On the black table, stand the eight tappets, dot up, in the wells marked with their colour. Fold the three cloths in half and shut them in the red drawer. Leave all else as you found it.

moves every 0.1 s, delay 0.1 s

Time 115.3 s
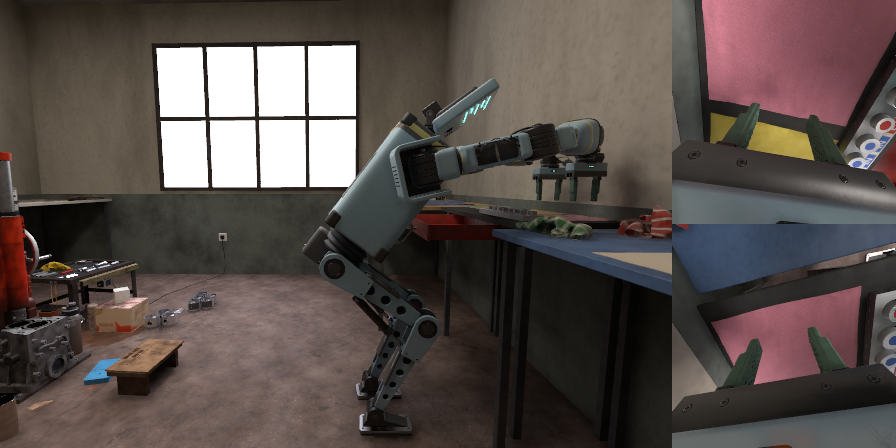C507 R718516543500600500400500501060e652470502 L719516593500600500400500501061e655476634

hold
hold
hold
R500503499 L500503500
R500509499 L500508500
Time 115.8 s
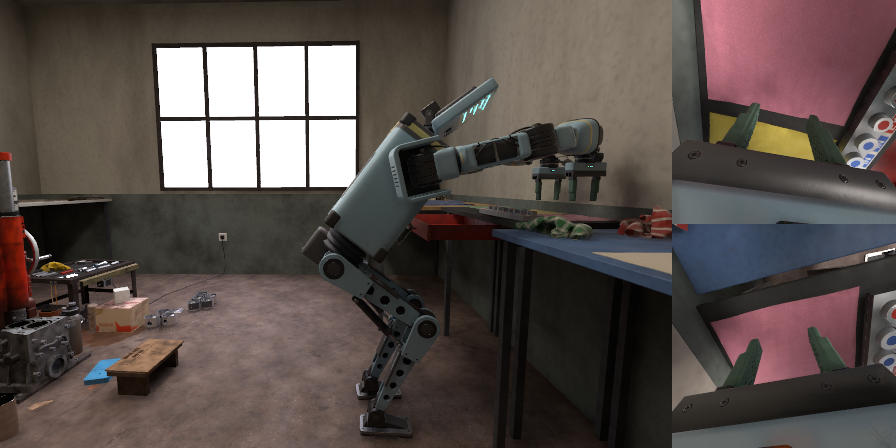C507 R718516543500600500400500501060e652470502 L718516593500600500400500501061e655476634

R500517498 L500515500
R500523497 L501519500
R500525497 L501521500
R501524497500501500500 L500521499
R500519498 L500517500
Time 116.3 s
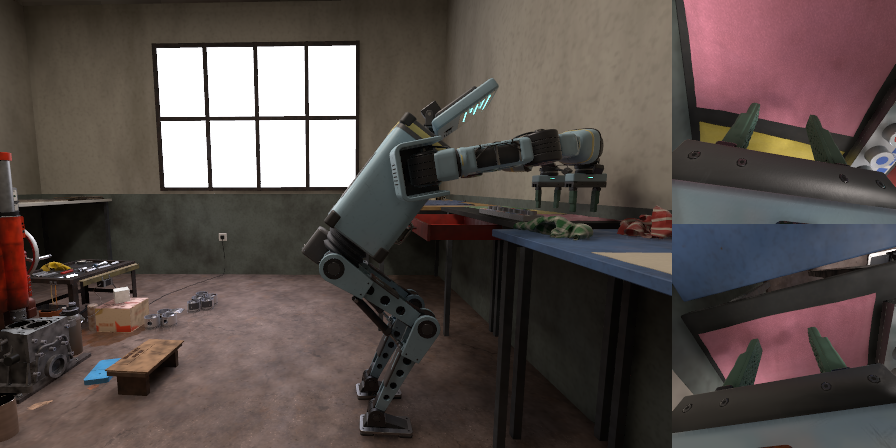C507 R718527541500600500400500501060e653475499 L719525593500600500400500502061e656480636

R500514499 L500513500
R500510500 L500510500
R500508500 L500508500
R500505500 L500505500
hold
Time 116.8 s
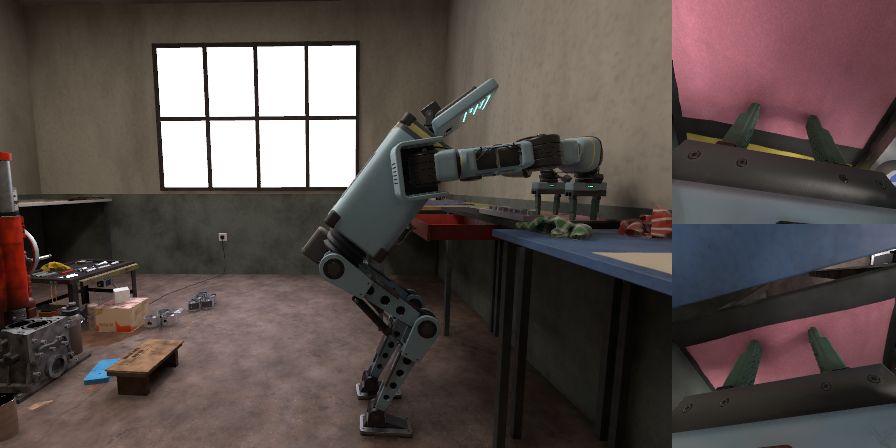C507 R718533541500600500400500502060e653478498 L719531592500600500400500502061e656484637

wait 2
R500503500 L501502500
R500504500 L501503500
L500502500
L500502500500501500497
hold
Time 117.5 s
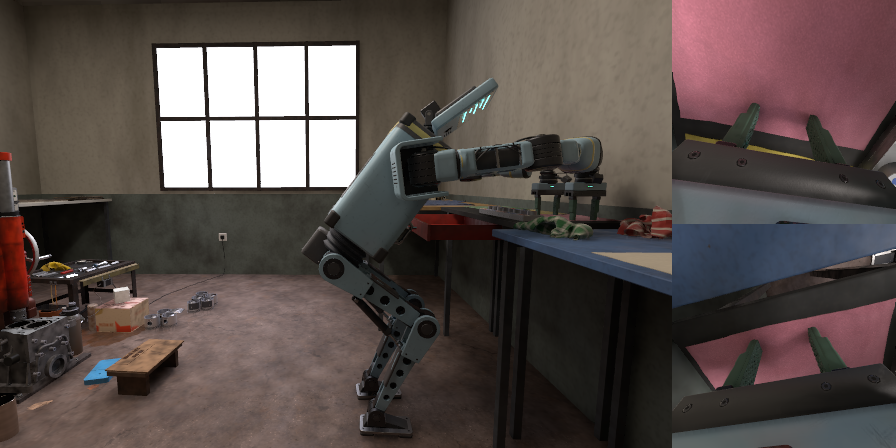C507 R718533541501600500400501502060e653478498 L719532592500600500400500502061e656485637

L500502500500500500490
hold
L501502500500500500510
hold
hold
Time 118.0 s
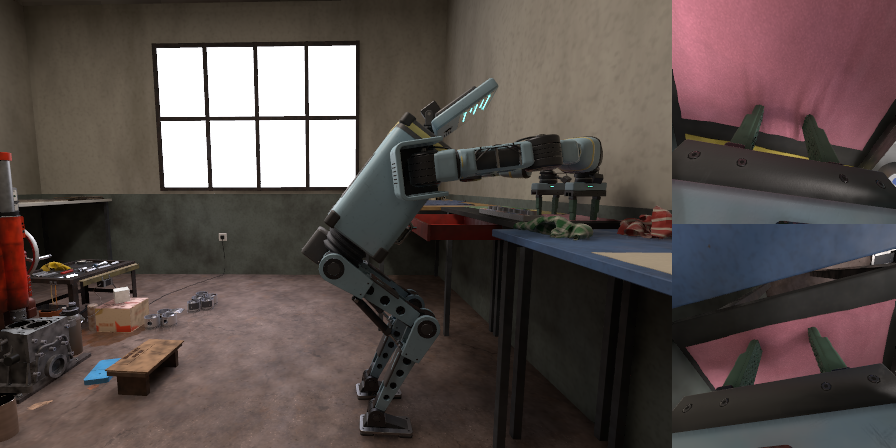C507 R718533541501600500400501502060e653478498 L719532592500600500400500502059e656485637

hold
R500504500500500500495 L500502500500500500495
hold
hold
hold
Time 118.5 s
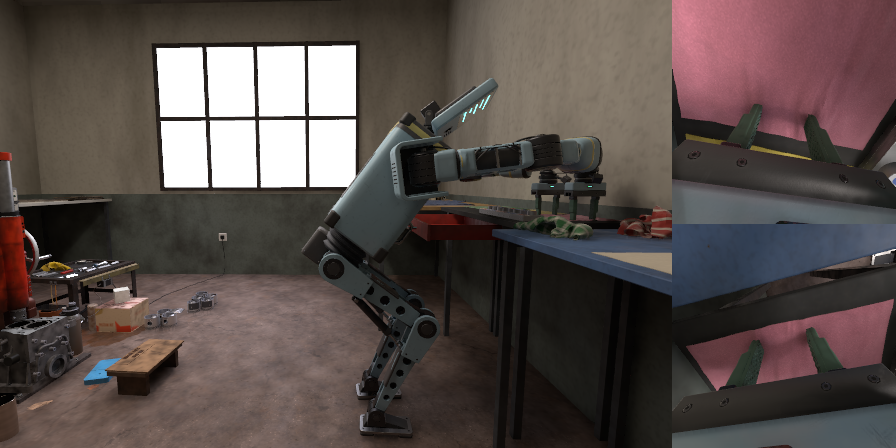C507 R717533541501600500400501502055e653478498 L718532592501600500400501502055e656485637

R501504500500500501496 L500503500500500501496
hold
R501504500500500500500 L501503500500500500500
R500504500500500500496 L501503500500500500496
hold
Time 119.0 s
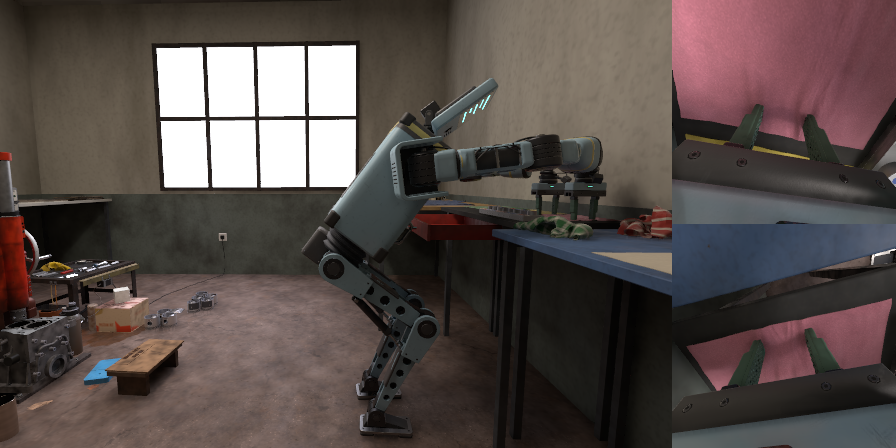C507 R718533541500600500400500502048e653478498 L718532592500600500400500502048e656485637

hold
R500504500500500500495 L500503500500500500496
hold
hold
R501504500500500501496 L501503500500500500495
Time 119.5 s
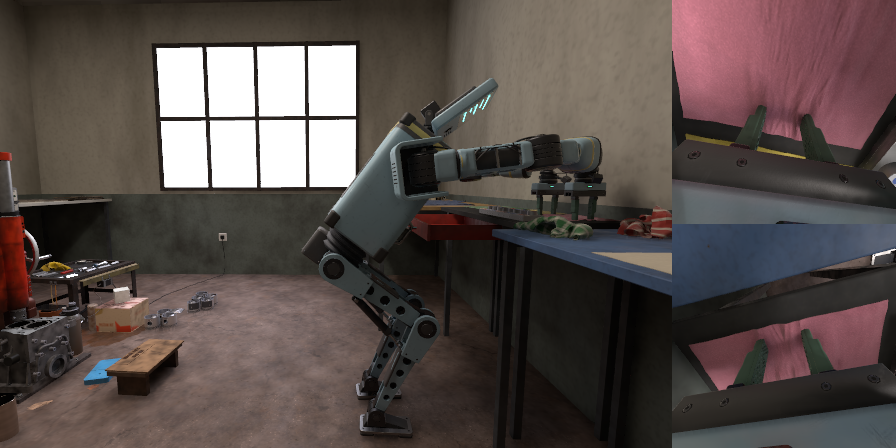C507 R717533541501600500400501502043e653478498 L718532592500600500400500502044e656485637

hold
hold
R501504500500500500496 L501503500500500501496
hold
L500503500500500500500
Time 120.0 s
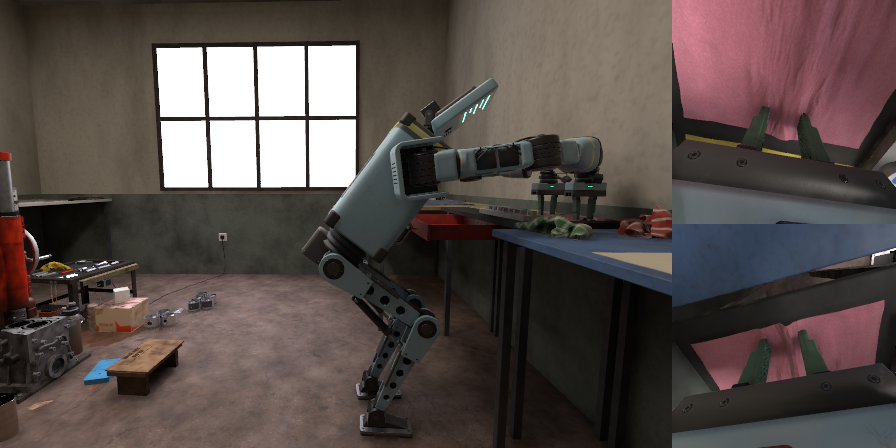C507 R718533541500600500400500502036e653478498 L719532592500600500400500502035e656485637

hold
hold
R500504500500500500495 L500503500500500500496
hold
hold
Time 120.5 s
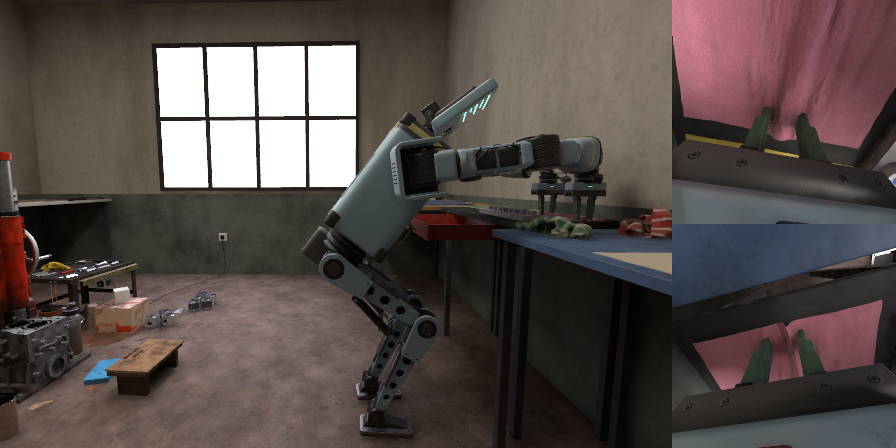C507 R718533541501600500400501502031e653478498 L718532592501600500400501502032e656485637

R500504500500500501496 L501503500500500501496
hold
hold
hold
R500504500500499500495 L501503500500500500495
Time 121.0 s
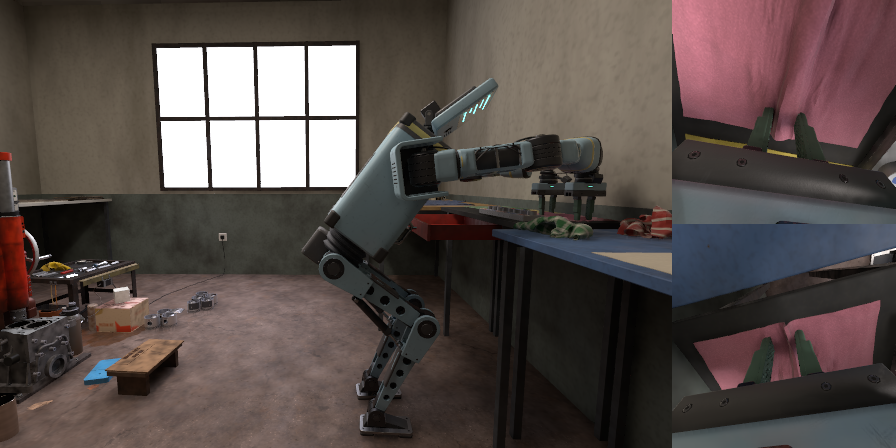C507 R718533541500600500400500502028e653478498 L718532592500600500400500502028e656485637

hold
L500503500
hold
R501504499500500500496 L500503500500500500496
hold
hold
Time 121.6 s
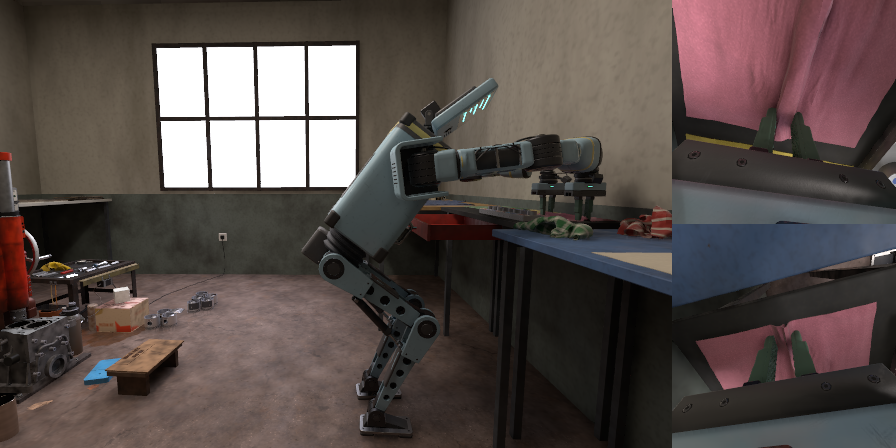C507 R717533541500600500400500502020e653478498 L718532592501600500400501502020e656485637

hold
R501504500500500501495 L501503500500500501496
hold
R500504500500500500500
L500503500
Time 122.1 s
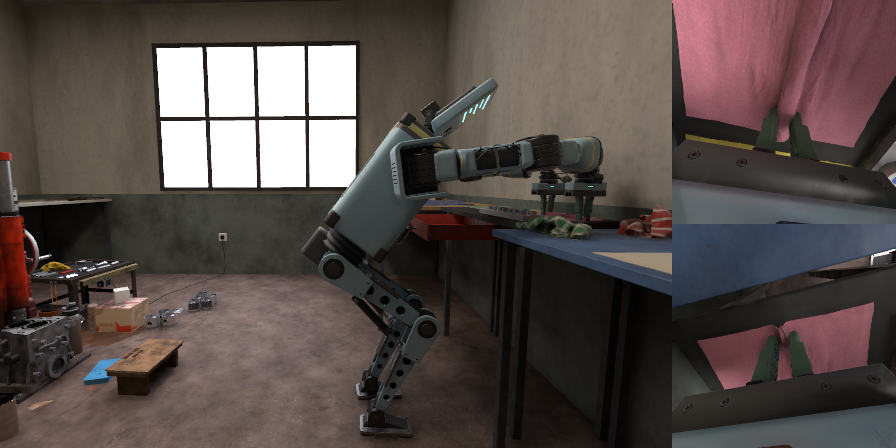C507 R718533541500600500400500502015e653479498 L719532592500600501400500502016e656485637

R500504500500500500497 L500503500500500500496
hold
R501504499
hold
R501504499500500500494 L501503500499500500494
R501504500500500500494 L501503500500500500494
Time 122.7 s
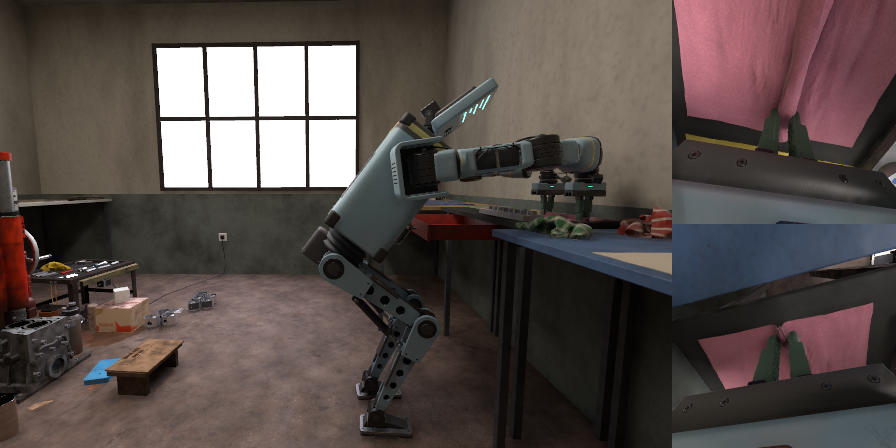C507 R717533541500600500400500502007e653478498 L718532592500600500400500502009e656485637

hold
R501504499500500501495
hold
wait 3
R500502499 L500502500
R500500499 L500499500
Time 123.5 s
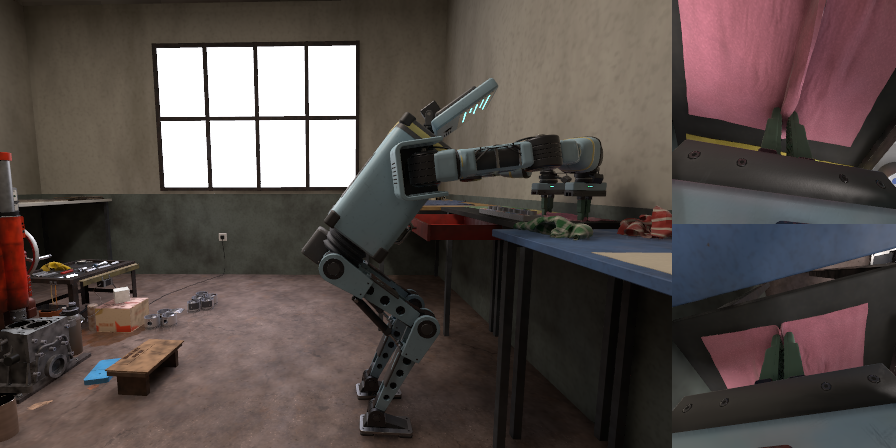C507 R718533541500600500400500502003e653479498 L718532592501600500400500502008e656485637

R501496499 L501496501
R500492499 L501493501
R500489500 L500490501
R500489500 L499489500
R500489500 L499489500
